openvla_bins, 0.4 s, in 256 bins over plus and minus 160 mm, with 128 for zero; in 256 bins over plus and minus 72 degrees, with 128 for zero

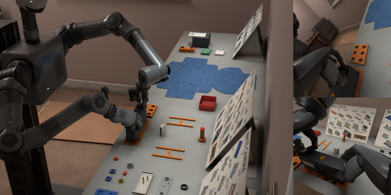R -63 118 1629, 16 53 83, 96 10 -25, 34, tips 17 21 124, 26 71 124, 6 71 124, -14 43 56. L -30 37 1746, 2 89 46, 54 38 -75, 10, tips 18 -28 107, 25 -63 109, 6 -45 64, -14 -43 57. Base. Camera 1789, -3 -88 -47

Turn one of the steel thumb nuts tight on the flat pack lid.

128 128 128 128 128 128 51 128 128 128 128 128 128 128 128 128 128 128 128 128 126 130 130 201 165 0 128 128 128 128 128 128 128 128 128 128 128 128 128 128 128
